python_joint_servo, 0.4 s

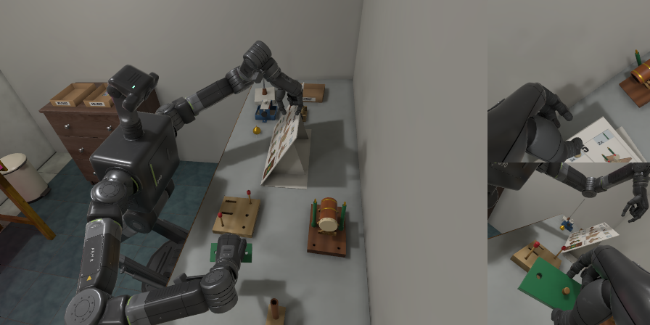R joints 75 68 -62 92 143 -83 -77, 423 -260 153, -7 42 -90, -14 89 43, 32, tips 15 14 124, 16 77 125, 7 45 63, -10 42 56, -22 42 51. L joints 111 39 -61 92 72 -104 47, 542 199 348, 0 0 -100, -100 0 0, 16, tips 15 -25 124, 15 -69 126, 6 -43 74, -10 -40 66, -21 -39 60. Torso joints 212. Base. Camera 666 -707 925, -26 71 -66, 96 24 -12
right.servo_j([1.317, 1.191, -1.074, 1.605, 2.494, -1.452, -1.336])
right.gripper.move(0.032)
right.move_thumb(0.015, 0.014, 0.124)
right.move_index(0.016, 0.077, 0.125)
right.move_middle(0.007, 0.045, 0.063)
right.move_ring(-0.010, 0.042, 0.056)
right.move_little(-0.022, 0.042, 0.051)
left.servo_j([1.936, 0.682, -1.066, 1.606, 1.259, -1.809, 0.812])
left.gripper.move(0.016)
left.move_thumb(0.015, -0.025, 0.124)
left.move_index(0.015, -0.069, 0.126)
left.move_middle(0.006, -0.043, 0.074)
left.move_ring(-0.010, -0.040, 0.066)
left.move_little(-0.021, -0.039, 0.060)
torso.move(0.212)
base.move(0.000, 0.000, 0.000)

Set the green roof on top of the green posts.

right.servo_j([1.314, 1.196, -1.073, 1.603, 2.497, -1.455, -1.341])
right.gripper.move(0.017)
right.move_thumb(0.016, 0.032, 0.122)
right.move_index(0.017, 0.059, 0.122)
right.move_ring(-0.011, 0.043, 0.056)
right.move_little(-0.021, 0.041, 0.052)
left.servo_j([1.939, 0.677, -1.066, 1.609, 1.259, -1.812, 0.818])
left.move_thumb(0.015, -0.026, 0.124)
left.move_index(0.015, -0.068, 0.125)
left.move_middle(0.006, -0.044, 0.074)
base.move(0.000, 0.053, 0.223)
